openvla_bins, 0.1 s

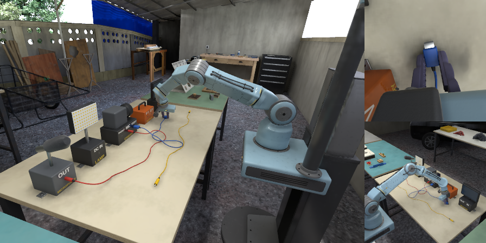R -119 -36 1302, 3 73 68, 98 11 -16, 20. Base. Camera 508, 5 -92 -40

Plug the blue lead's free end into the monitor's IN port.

129 121 128 128 123 126 0 128 128 128
